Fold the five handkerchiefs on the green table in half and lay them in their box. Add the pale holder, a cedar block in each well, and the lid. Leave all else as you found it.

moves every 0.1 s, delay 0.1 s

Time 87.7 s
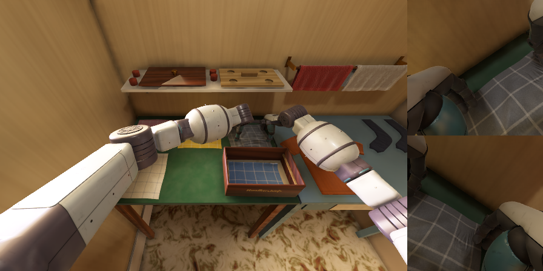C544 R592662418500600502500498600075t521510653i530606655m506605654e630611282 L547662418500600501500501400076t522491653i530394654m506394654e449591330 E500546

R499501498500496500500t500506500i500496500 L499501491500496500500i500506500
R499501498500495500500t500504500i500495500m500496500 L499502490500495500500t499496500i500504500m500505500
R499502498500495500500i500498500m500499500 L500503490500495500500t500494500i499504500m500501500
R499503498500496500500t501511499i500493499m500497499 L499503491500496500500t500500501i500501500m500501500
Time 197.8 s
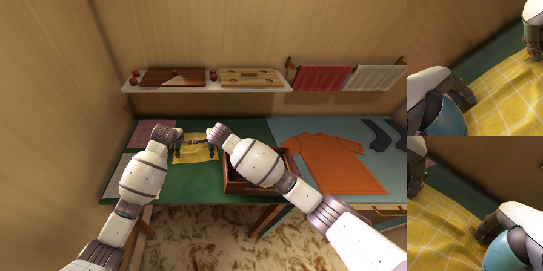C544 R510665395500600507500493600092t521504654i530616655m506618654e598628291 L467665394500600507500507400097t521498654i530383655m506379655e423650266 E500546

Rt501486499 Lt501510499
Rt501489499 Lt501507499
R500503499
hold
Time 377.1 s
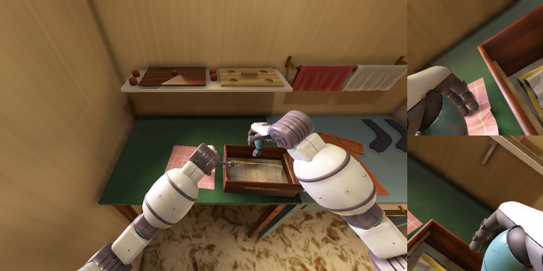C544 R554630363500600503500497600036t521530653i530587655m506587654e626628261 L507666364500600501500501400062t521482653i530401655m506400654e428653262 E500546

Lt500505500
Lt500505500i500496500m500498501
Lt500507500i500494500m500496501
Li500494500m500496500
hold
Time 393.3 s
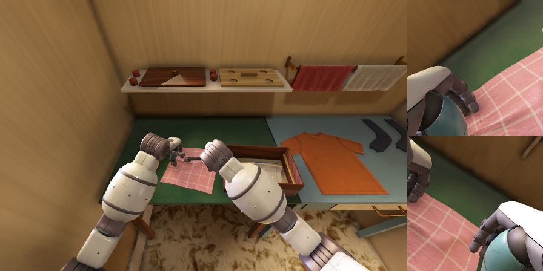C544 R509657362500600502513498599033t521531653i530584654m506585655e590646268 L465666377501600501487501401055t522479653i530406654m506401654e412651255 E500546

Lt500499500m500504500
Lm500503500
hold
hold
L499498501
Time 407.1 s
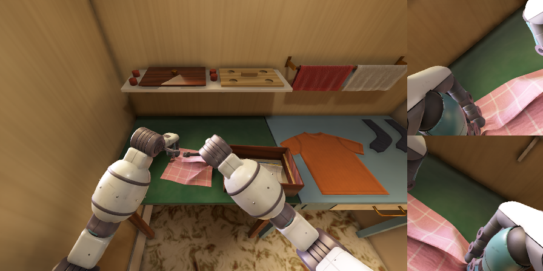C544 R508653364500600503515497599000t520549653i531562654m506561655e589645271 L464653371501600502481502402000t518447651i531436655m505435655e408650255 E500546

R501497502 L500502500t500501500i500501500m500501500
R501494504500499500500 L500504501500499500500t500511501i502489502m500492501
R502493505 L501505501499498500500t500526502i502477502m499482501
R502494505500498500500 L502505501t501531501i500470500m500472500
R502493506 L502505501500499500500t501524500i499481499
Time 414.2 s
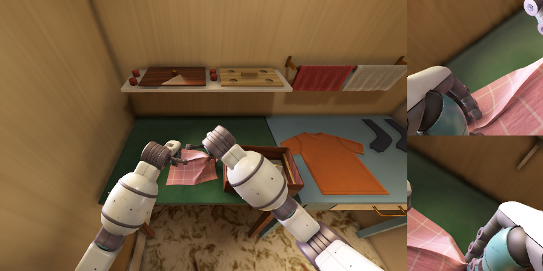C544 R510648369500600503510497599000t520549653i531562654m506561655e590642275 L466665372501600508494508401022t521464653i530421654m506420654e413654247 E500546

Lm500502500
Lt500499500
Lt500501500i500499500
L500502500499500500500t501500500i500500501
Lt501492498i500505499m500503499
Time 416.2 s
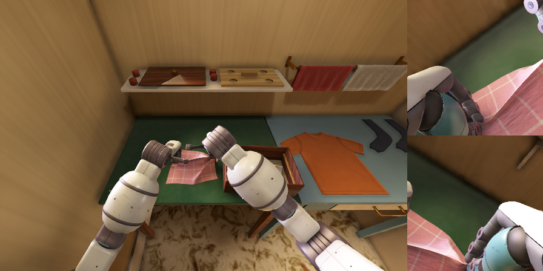C544 R510648368500600503510497599000t520549653i531562654m506561655e590642275 L466666372500600506494506400000t522446650i530430654m506433652e413654248 E500546

Li499516494m500505498
Lt503484494
hold
Li499517494
hold
Lt503484494i499517493m501506498
Li499517493
Lt504483493
Li498517493m501506497
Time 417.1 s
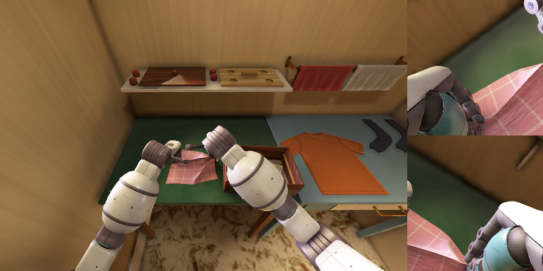C544 R510648368500600503510497599000t520549653i531562654m506561655e590642275 L466666372500600506494506400000t520445650i531432655m506434654e413654248 E500546

Li498517493m501507497
hold
Lm500507497
L500500500
L500498500
L500496500499500500500
L499493501
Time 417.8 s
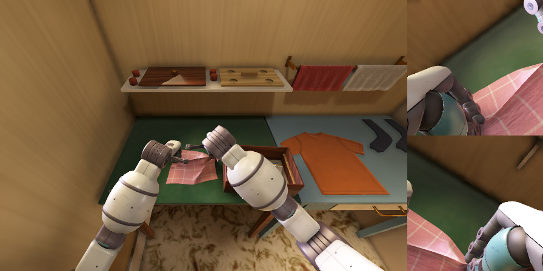C544 R510648368500600503510497599000t520549653i531562654m506561655e590642275 L466665372500600506494506400000t520445651i531432655m506434654e413653248 E500546

L499492501499500500500i498517493
L499491500499500500500
L499491500
L499491500499501500500t504482493
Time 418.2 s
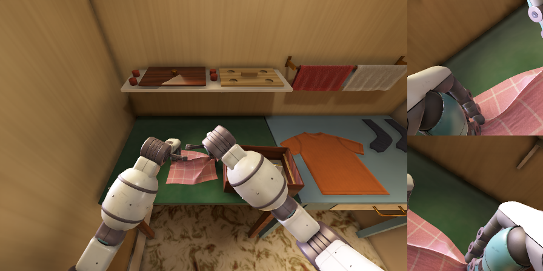C544 R510648368500600503510497599000t520549653i531562654m506561655e590642275 L466662372500600505494505400000t520445651i531433655m506434654e413653250 E500546

L499493500
L499494500499500500500
L499496500499500500500
hold
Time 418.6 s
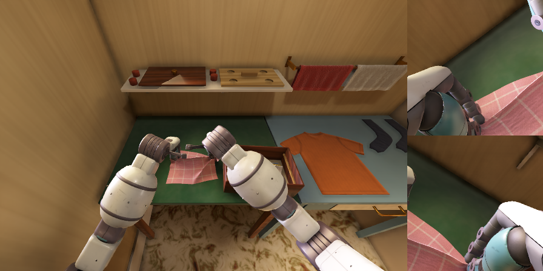C544 R510648368500600503510497599000t520549653i531562654m506561655e590642275 L465659372500600503493503400000t520445651i531432655m506434654e413652252 E500546

hold
hold
hold
R500499500 L500496499
R500497499500499500500 L499491499
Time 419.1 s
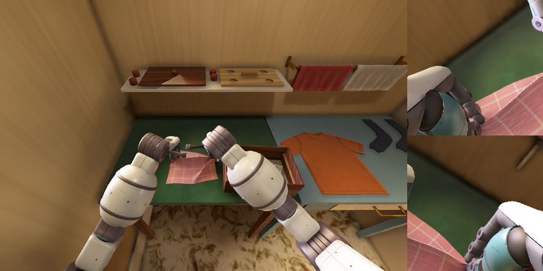C544 R510648368500600503510497599000t520549653i531562654m506561655e590642275 L465659372500600503493503400000t520445651i531432655m506434654e413652252 E500546

R500494499 L499484499
R500492499500499500500 L499480498
R500490498500499500500 L500477498
R501488498 L499476498
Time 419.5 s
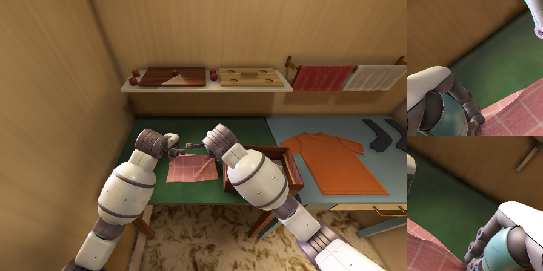C544 R510645368500600503509497600000t520549653i531562654m506561655e590642276 L465653371500600503493503400000t520445651i531432655m506434654e412652254 E500546

R501487497501499500500e504495506 L500475497
R501486497 L500475497
R501484496500499500500 L501475497500500500500
R500482497500499500500 L500474497
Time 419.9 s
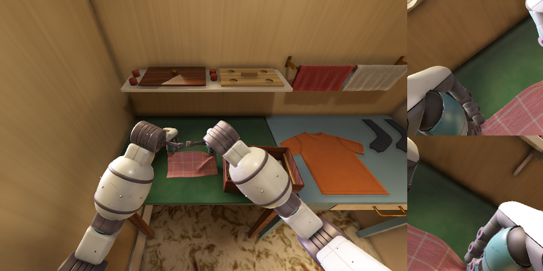C544 R510640367500600504508496600000t520549653i531562654m506561655e591640278 L465643370500600503493503400000t520445651i531432655m506434654e412650258 E500546

R500481497501499500500 L500475495501499500500
R501481496 L501476495
R501480495501499499500 L501477496501500500500
R501481496 L501478496501500500500
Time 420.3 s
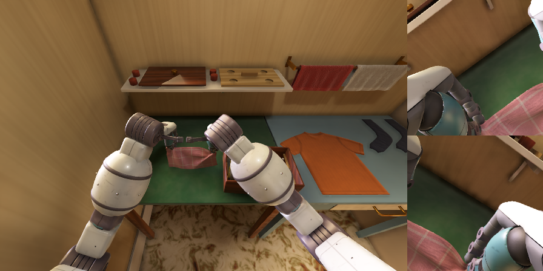C544 R511632365500600505507495600000t520549653i531562654m506561655e591639280 L465632368500600505494505400000t520445651i531432655m506434654e413649263 E500546

R501484497 L501483497
R501487498501500500500 L501487497
L500493499
hold
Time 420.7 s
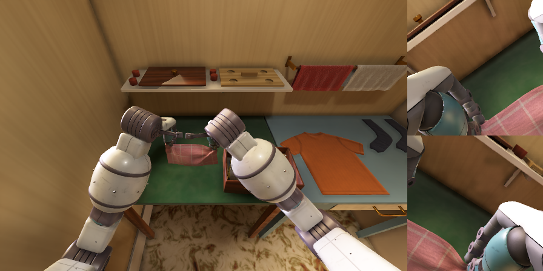C544 R511626364500600506506494600000t520549653i531562654m506561655e590638283 L465626367500600506494506400000t520445651i531432655m506434654e414648266 E500546

R500500500
L500500500
hold
hold
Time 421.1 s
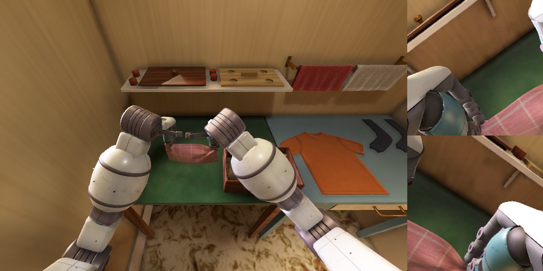C544 R511626364501600506506494600000t520549653i531562654m506561655e590638283 L465626367500600506494506400000t520445651i531432655m506434654e414647267 E500546

hold
hold
hold
hold
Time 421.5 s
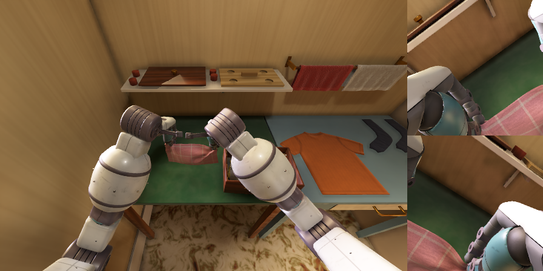C544 R511626364501600506506494600000t520549653i531562654m506561655e590638283 L465626367500600506494506400000t520445651i531432655m506434654e414647267 E500546

hold
hold
hold
hold
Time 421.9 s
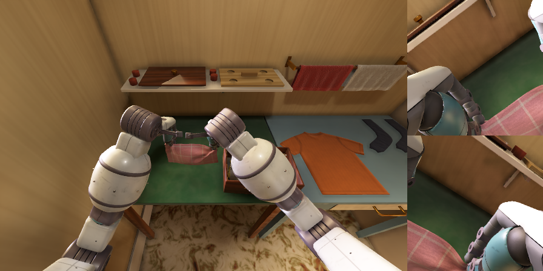C544 R511626364500600506506494600000t520549653i531562654m506561655e590638283 L465626367500600506494506400000t520445651i531432655m506434654e414647267 E500546

hold
hold
hold
hold
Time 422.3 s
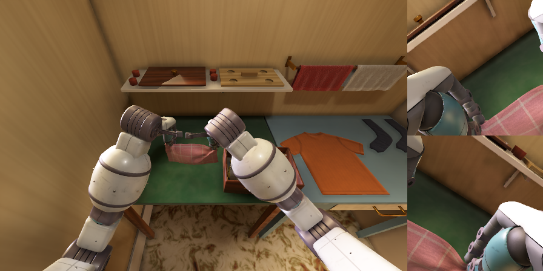C544 R511626364501600506506494600000t520549653i531562654m506561655e590638283 L465626367500600506494506400000t520445651i531432655m506434654e414647267 E500546

R500494499 L500494500501500500500
R500487498 L500487499
R501480498 L501480498
R501477498501500500500e499492512 L501477497
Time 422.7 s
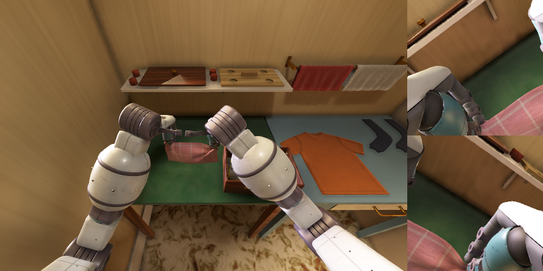C544 R511622364500600506506494600000t520549653i531562654m506561655e589637284 L465622367500600507494507400000t520445651i531432655m506434654e414647268 E500546

R503475497e499491513 L503474497501500500500
R504475497501500500500e499491513 L504475497
R506479495 L506479496501500500500
R508482496501500500500 L508482495
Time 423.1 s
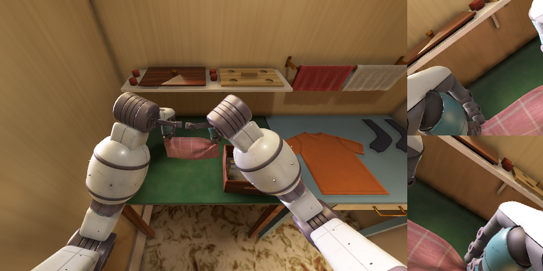C544 R512613362500600508506492600000t520549653i531561654m506561655e589634289 L466613365500600508494508400000t520445651i531432655m506434654e415644274 E500546

R514485495 L515484494501500500500
R521486494501500500500 L521486494501500500500
R527489493 L527489494501500500500
R529492493501500500500 L529491494
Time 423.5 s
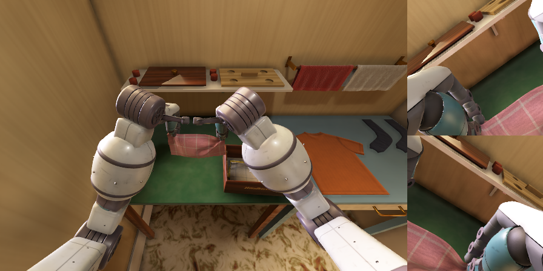C544 R519607360500600509506491599000t520549653i531561654m506561655e592632290 L473607363501600509494509401000t520445651i531432655m506434654e419643279 E500546

R528495494 L529495494e515497510
R527497495 L527497494e505494511
R526499495 L526499495e498492513
R526501495 L525501495e500493512
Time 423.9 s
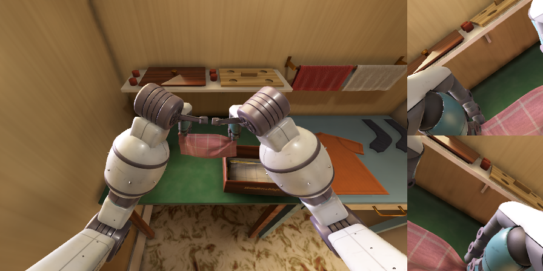C544 R530605358500599510506490599000t520549653i531561654m506561655e600632285 L484605361500600510494510401000t520445651i531432655m506434654e425641284 E500546

R526499496 L526500496e501492513
R526500496 L527499496e501490514
R527500495 L527499496e504492513
R527500495 L527500496e505492514
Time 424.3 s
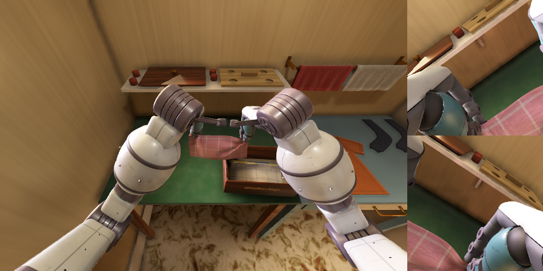C544 R540605356500599510506490599000t520549653i531561654m506561655e608631279 L495605359500600510494510401000t520445651i531432655m506434654e424638290 E500546

R527500496 L527500496e504490515
R527500496 L527499496e506490514
R527500496 L527499496e507490514
R527500496 L527501495e505488516
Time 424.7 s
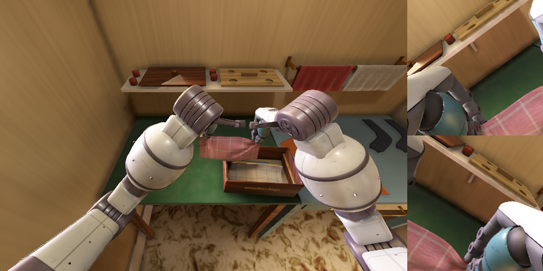C544 R552605354500599510506490599000t520549653i531561654m506561655e617630271 L506605357500600510494510401000t520445651i531432655m506434654e427634296 E500546

R527500495 L526500496e498482522
R527500495 L526499496e495476525
R527500495 L526499495e496474526
R527500495 L527500494e500475524
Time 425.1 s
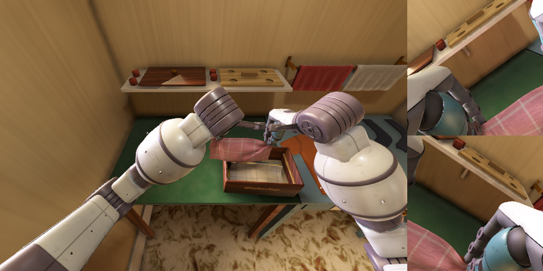C544 R562605352500600510506490599000t520549653i531561654m506561655e625628263 L517605355500600510494510401000t520445651i531432655m506434654e427626304 E500546

R528501494 L529501494e505477522
R530501494 L530500494e509478521
R531502493 L531502494e510476521
R530503493 L530503493e509473522
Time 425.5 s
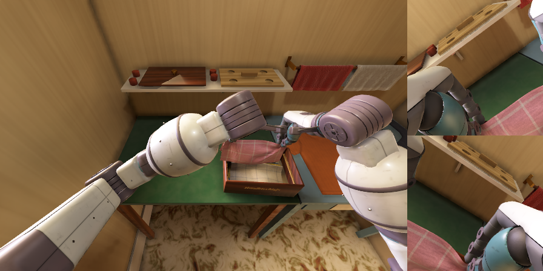C544 R574605350500599510506490599000t520549653i531561654m506561655e632626254 L528605353500600510494510401000t520445651i531432655m506434654e429616313 E500546

R527504493 L527503493e508474520
R523505492 L522504492500500499500e507478516
R517507490 L516507490e504482512
R511510489 L511510489e499484510
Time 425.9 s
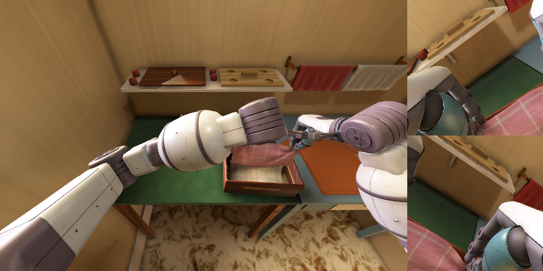C544 R584607347500599510506490599000t520549653i531561654m506561655e637625243 L539607350500599510494510401000t520445651i531432655m506434654e432606321 E500546

R507517486 L507516487e496487507
R505522485 L505521486e493489505
R503525485 L503524485e492490504
R501525486 L501524485e492491504
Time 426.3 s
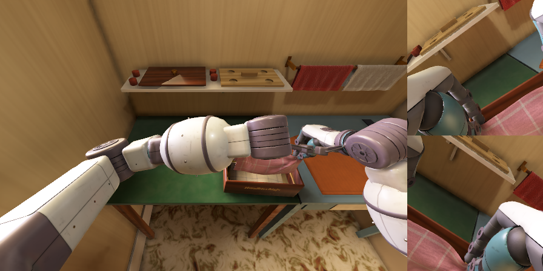C544 R587614341500599510506490599000t520549653i531561654m506561655e637627231 L542614344501599510494510401000t520445651i531432655m506434654e431601325 E500546

R500524487 L499524487e493498500
R499524489 L499525489e495507495
R499526492 L500526492e497512492
R500527495 L500526496e496512492
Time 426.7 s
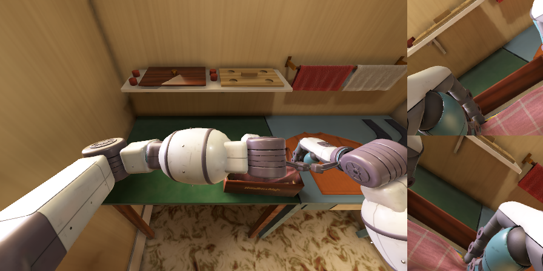C544 R587624337500599510506490599000t520549653i531561654m506561655e634630219 L542624339501600510494510401000t520445651i531432655m506434654e429600325 E500546

R500526502 L500525503e495509494
R500523510 L500523510
R500519518501500500500 L499520517501500500500
R500516521502500500500 L499517521
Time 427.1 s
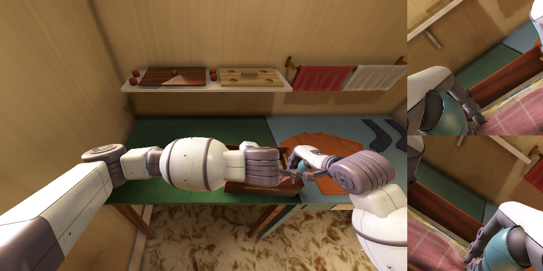C544 R588634338501600510506490599000t520549653i531561654m506561655e631632214 L542634341501600510494510401000t520445651i531432655m506434654e427604322 E500546

R500514521 L499514521502500500500
R500513519502500500500 L500513519502500499500e495499499
R500510515503500500500 L500510515503500499500
R500508510 L500507511
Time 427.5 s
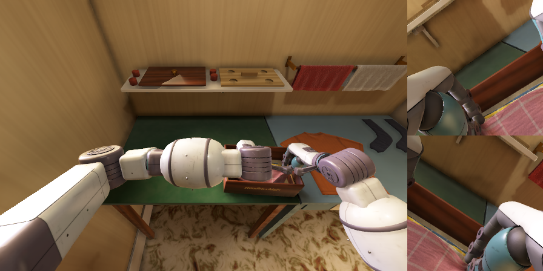C544 R588639347500599512506488599000t520549653i531561654m506561655e629634217 L542639349501599512494512401000t520445651i531432655m506434654e425604321 E500546

R499505505 L500504506
Lt504482492
R500500500501500500500 L500500500
hold
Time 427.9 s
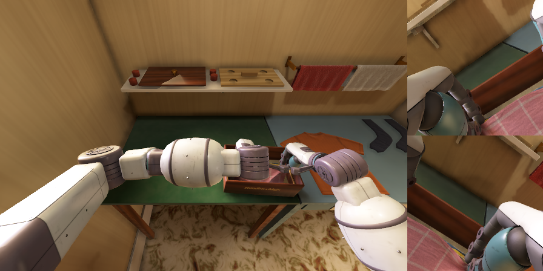C544 R587641349501599514506486599000t520549653i531561654m506561655e627636218 L542641352501599513494514401000t520445651i531432655m506434654e424604321 E500546

Lm501508497
hold
R500501502 L500501502501500500500
R500503505 L500503505
R500505509501500500500 L500505508501500500500
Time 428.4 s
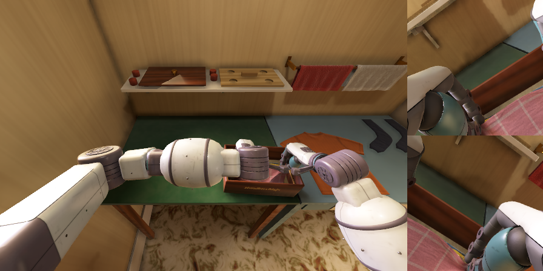C544 R587641349501599514506486599000t520549653i531561654m506561655e627636218 L542641352501599514494514401000t520445651i531433655m506434654e424604321 E500546

R500507512502500500500 L500507512502500500500
R500509514503500500500 L499509514503500500500
R500511515504500500500 L499511515504500500500e498499500
R500511515505500499500 L499511515504500500500e498499500
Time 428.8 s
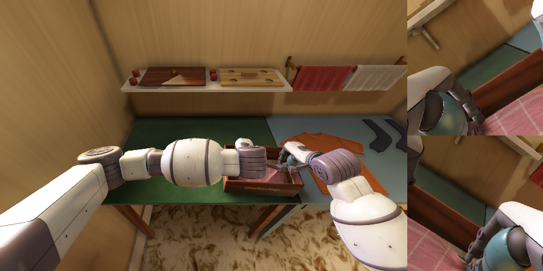C544 R587644353501599516506484598000t520549653i531561654m506561655e626637219 L542644356501599516494516402000t520445651i531433655m506434654e423605321 E500546

R500511513505500499500 L500511514505500499500e498500499
R500510511505500500500 L500511511504500499500
R500509508504500500500 L500509508504500499500
R500506505503500500500 L500505505503500500500
